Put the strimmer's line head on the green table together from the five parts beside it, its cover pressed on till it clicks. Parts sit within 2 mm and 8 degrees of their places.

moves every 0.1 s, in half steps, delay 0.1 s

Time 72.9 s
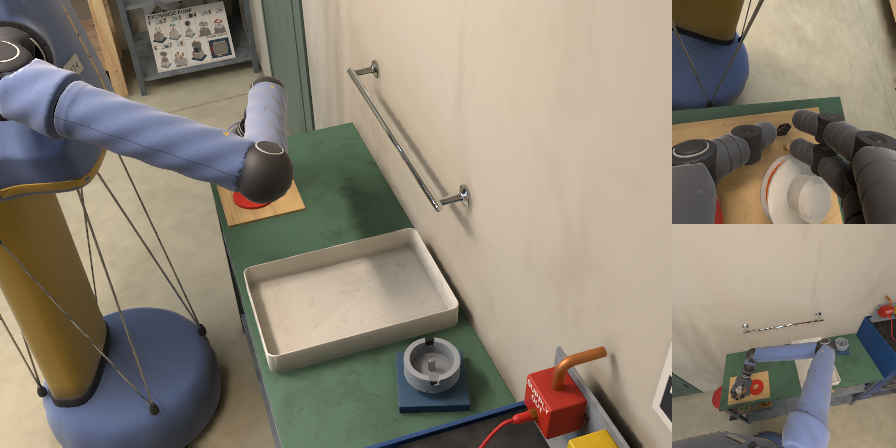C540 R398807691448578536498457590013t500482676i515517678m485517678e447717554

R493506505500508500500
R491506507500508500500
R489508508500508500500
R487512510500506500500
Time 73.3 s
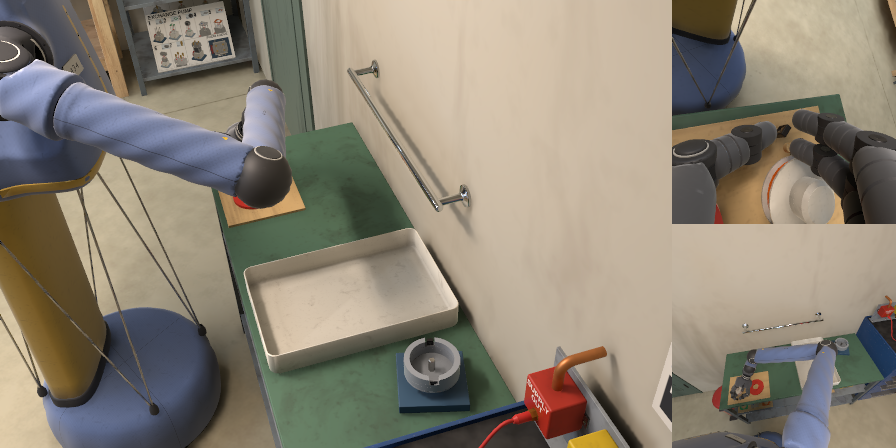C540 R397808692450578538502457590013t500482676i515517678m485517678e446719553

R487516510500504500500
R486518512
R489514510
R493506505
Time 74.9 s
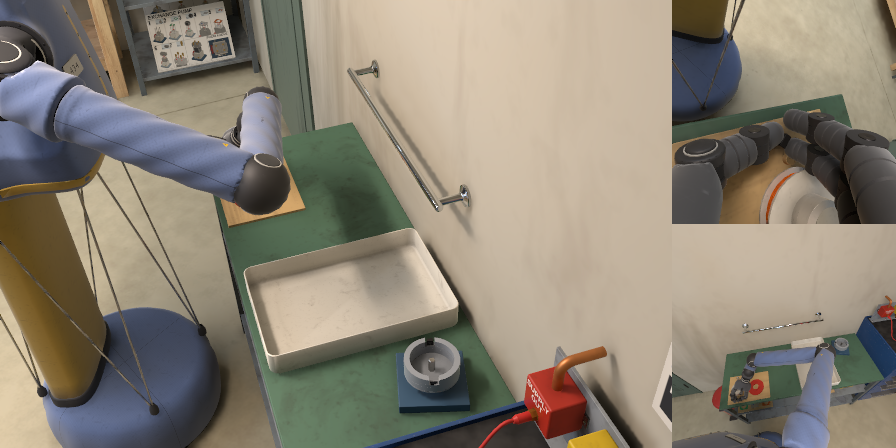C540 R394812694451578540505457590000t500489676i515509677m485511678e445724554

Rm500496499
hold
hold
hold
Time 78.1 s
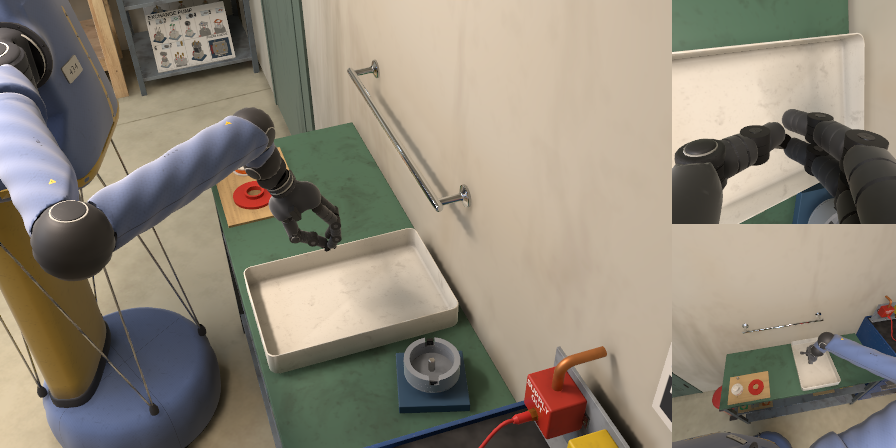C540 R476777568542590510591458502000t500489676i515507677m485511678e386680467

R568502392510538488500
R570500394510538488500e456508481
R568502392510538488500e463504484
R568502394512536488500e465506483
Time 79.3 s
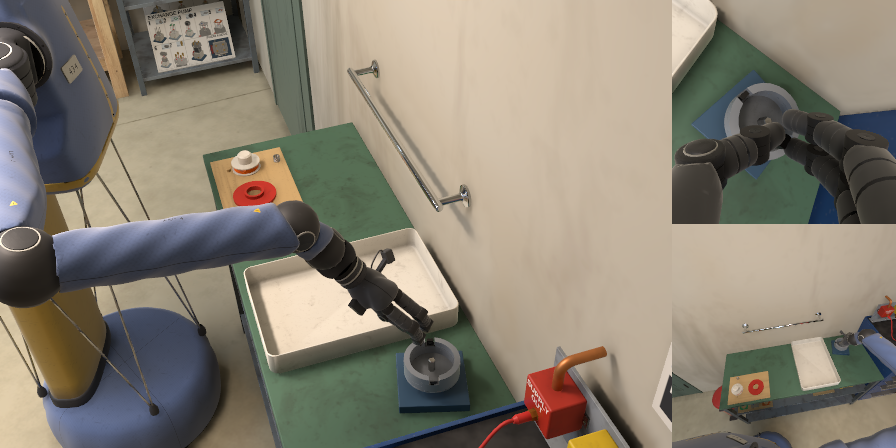C540 R522781497562578492550453427000t500489676i515507677m485511678e371685460

R521552468505512493500
R508550489
R500530502m500495498
R497510505500500498500
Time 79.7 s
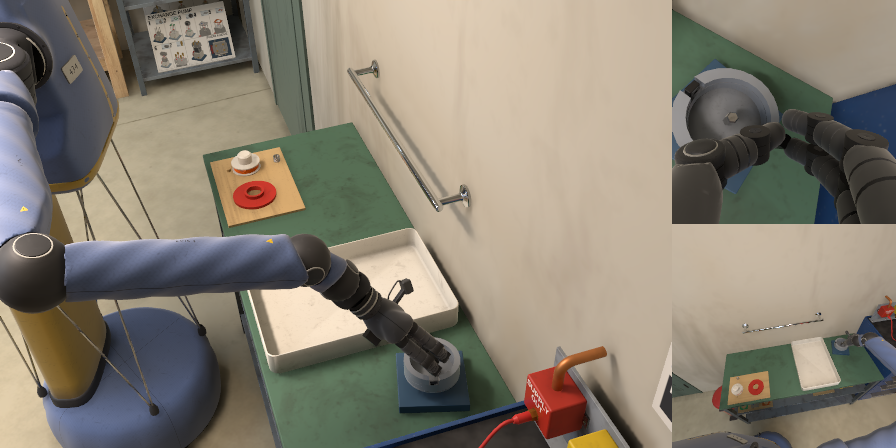C540 R526791490564577490543454422000t500489676i515507677m485511678e373689461

hold
hold
hold
hold
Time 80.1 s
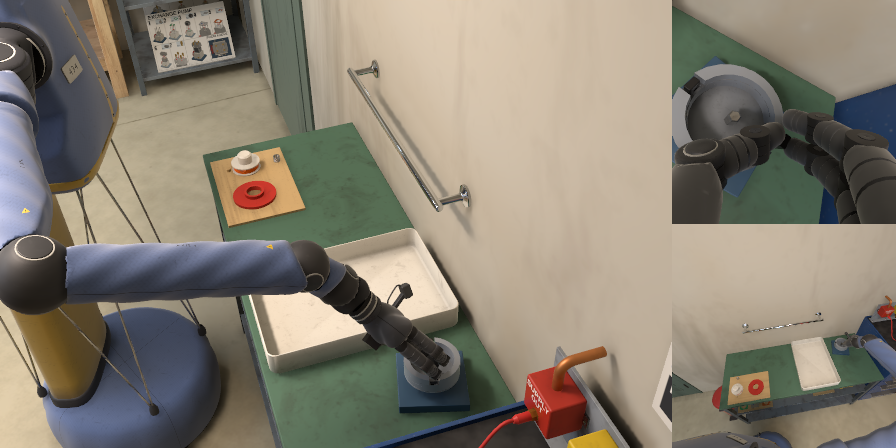C540 R526792490564576490542454422000t500489676i515507677m485511678e372690461

R500496502
hold
R499494504
hold
hold
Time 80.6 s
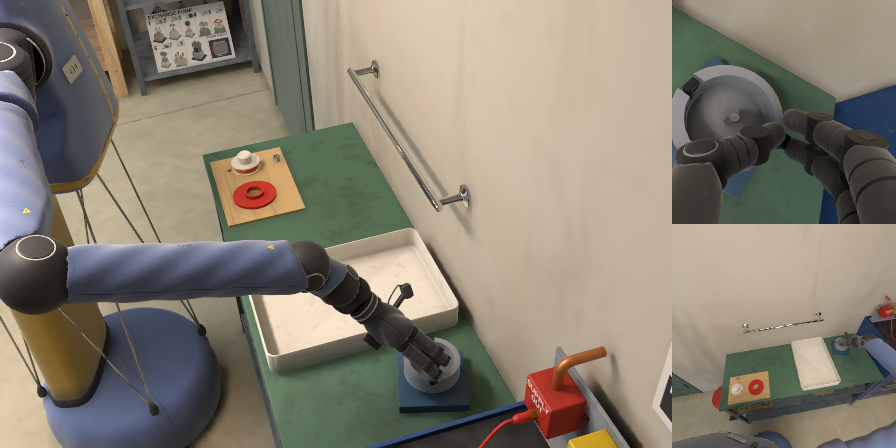C540 R526792491564576490542454422000t500489676i515507677m485511678e373690461

hold
R498504500498500500500
R496512499498498502500
R496520501498498502500
R496520501
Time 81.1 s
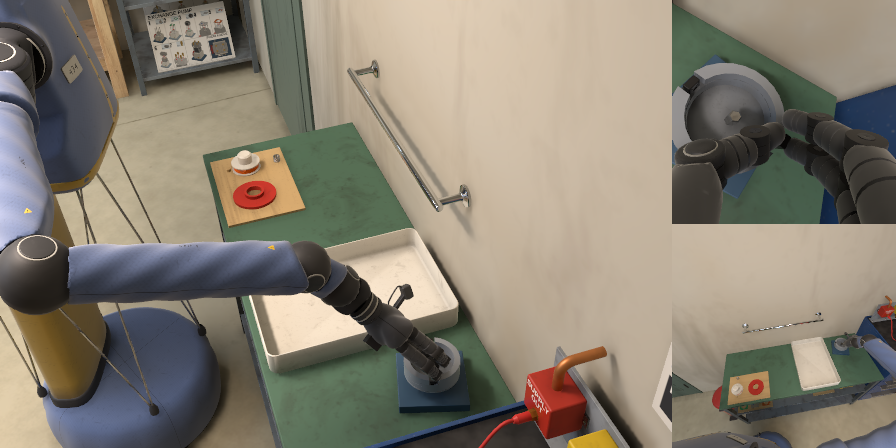C540 R526793490564576490543454423000t500489676i515507677m485511678e373690461

R498514502
R498506502e507500503
R498504502
R498504502
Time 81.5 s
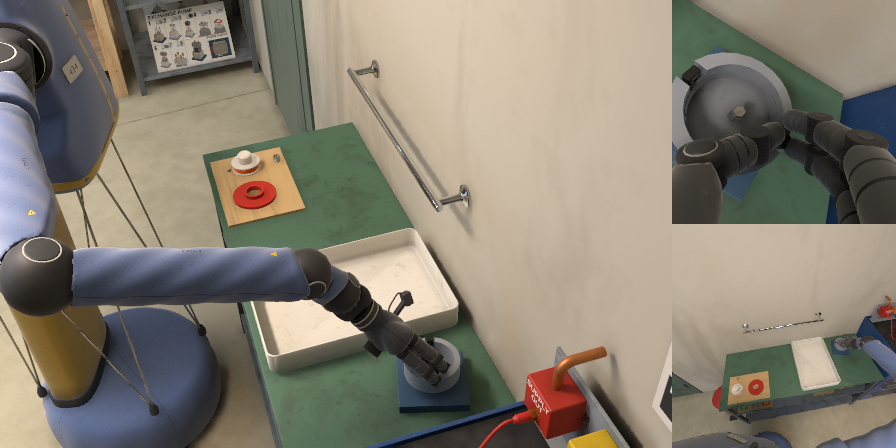C540 R526797490563577490544454423000t500489676i515507677m485511678e374691462

hold
hold
hold
hold
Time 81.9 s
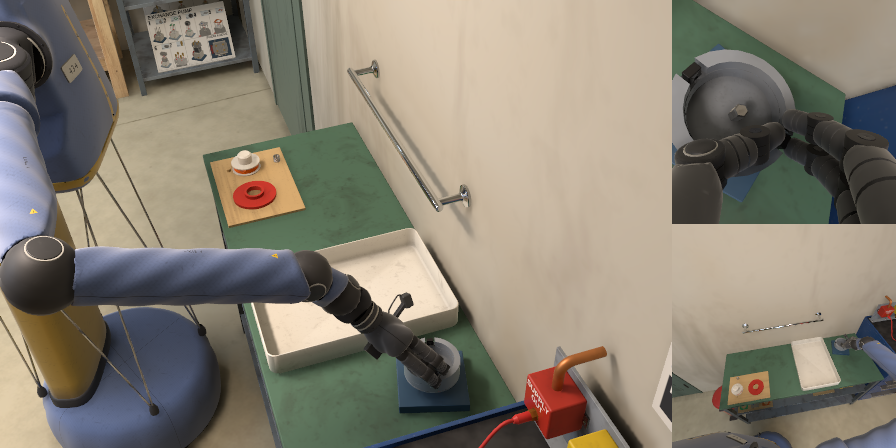C540 R526798490563577490544454423000t500489676i515507677m485511678e374691462

hold
R498494500
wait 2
Rt500502500
Rt500501500i500501500m500497498
Rt500501500m500498499
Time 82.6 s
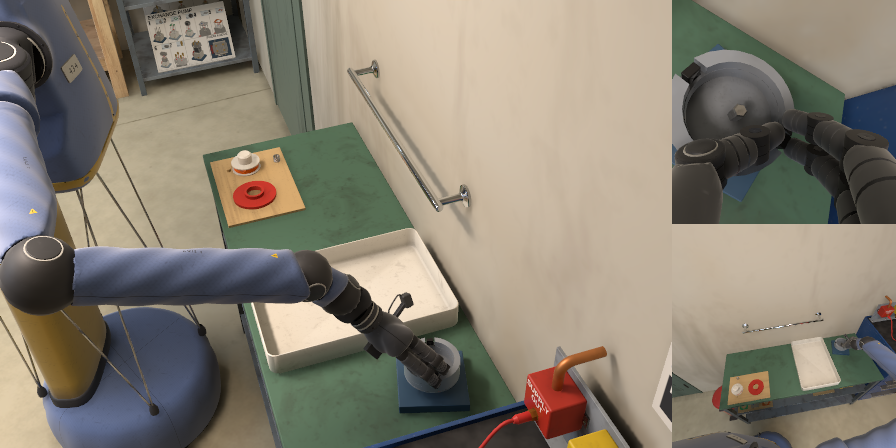C540 R526798490563577490544454423000t500489676i515508677m485510678e374691462

Rt500501500m500499500
Rt500500499m500501500
Rt500498499i500502500m500502500
Rt500496500i500503500m500504500
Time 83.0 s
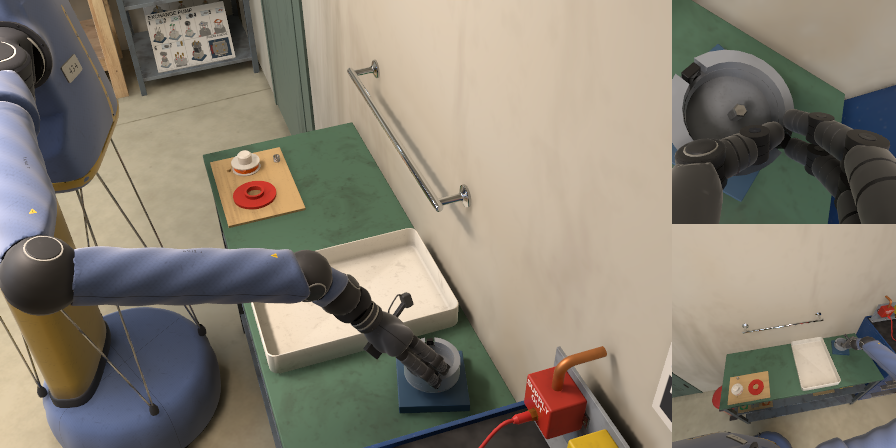C540 R526798490563577490544454423000t500488676i515509677m485512678e374691462

Rt500495500i500505500m500505500
Rt500495501i500506501
Ri500505501
Ri500504501
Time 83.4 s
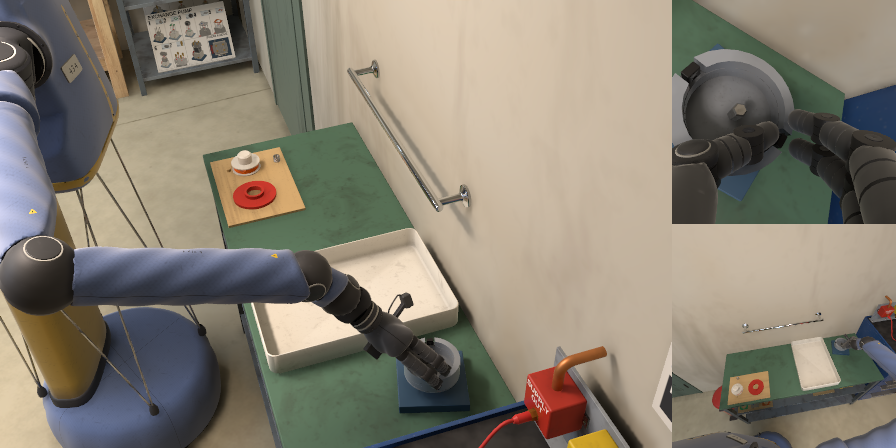C540 R526798490563577490544454423009t500483676i515514677m485516678e374691462

hold
hold
R496470503
R495442509498498500500
R485424533492490503500
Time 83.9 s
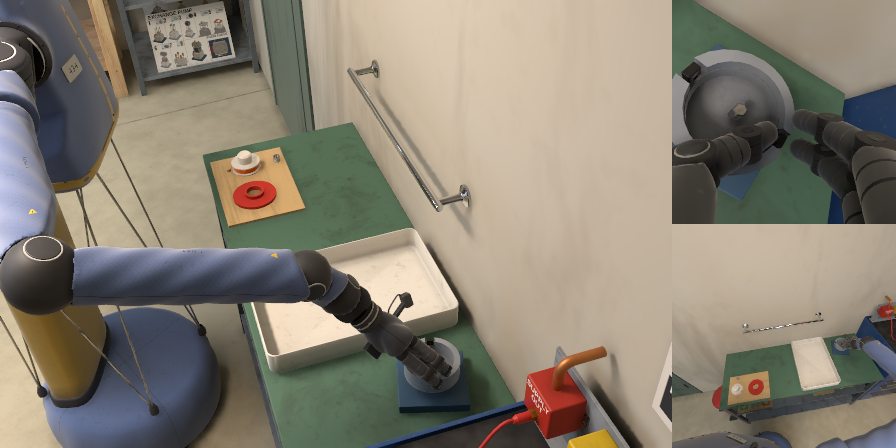C540 R526795490564577490544453423012t500482677i515516678m485517678e373689461

R473430561485480506500t500496500i500504500m500504500
R463448589477470510500t500495500i500505500m500505500e510478502
R455474610472464513500e526482510
R450486621470460515500e535490515
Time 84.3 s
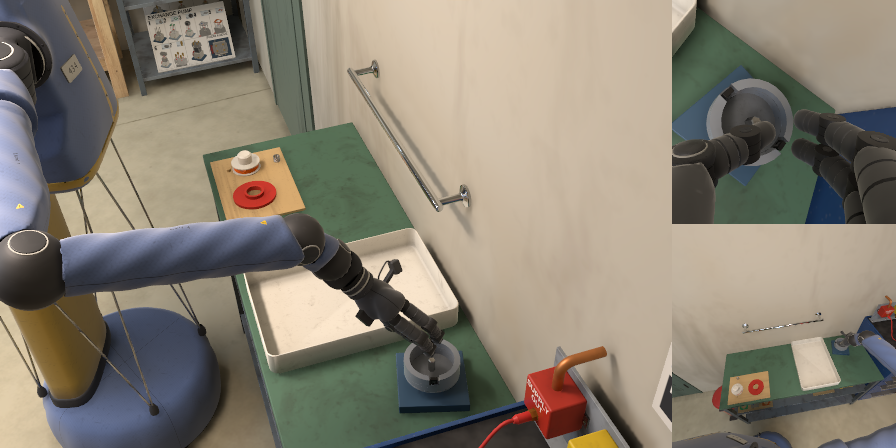C540 R520783504562578491557447437019t500478677i515520678m485520678e374685461

R450490621472458515500e540490520
R450490621472458515500e546490521
R448490622472458515500e553490526
R448490622474458514500e558488531
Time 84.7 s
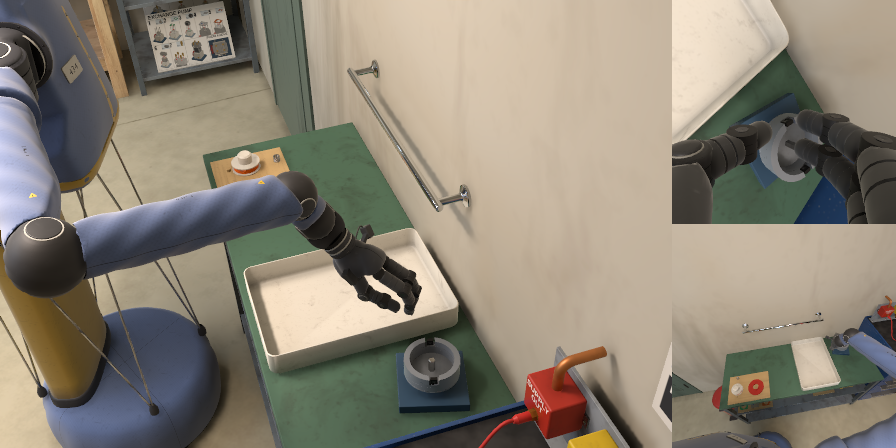C540 R510781528557582491576443469022t500477677i515521678m485522678e382683465

R448492622474456516500
R450492621474456516500
R450490621474456514500
R448494622476456514500e575484553
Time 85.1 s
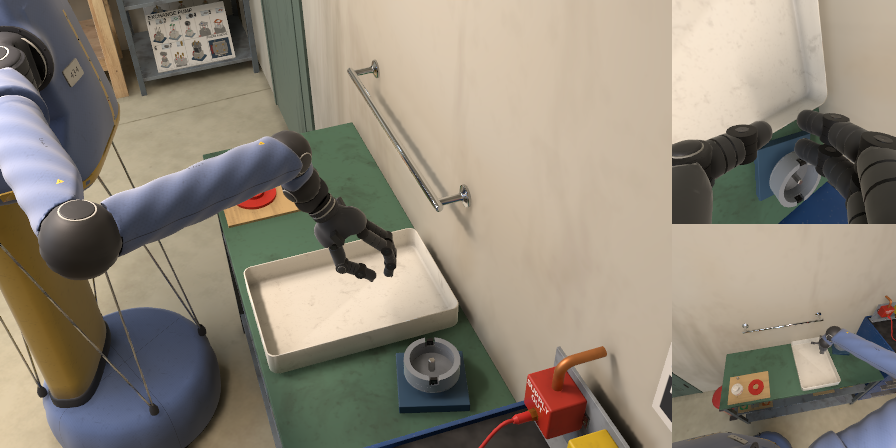C540 R500779552552585493586448504022t500477677i515521678m485522678e395680473

R448494622476454516500e582480558
R449496623476454516500e586484570
R446502622476454516500e587492575
R448498622478454514500e585486580
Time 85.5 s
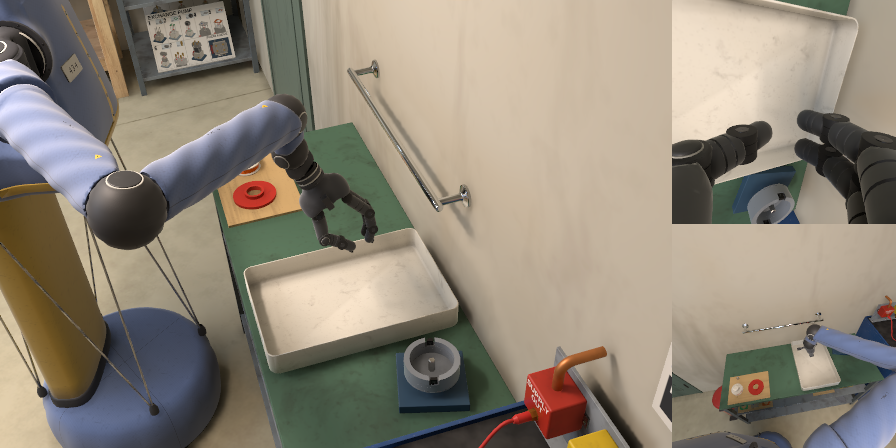C540 R489779577546589494582460540022t500477677i515521678m485522678e413677487

R450498621480454513500e582488584
R450500621480454515500e581488592
R448504620482454515500e578482597
R450502619484454515500e576446610
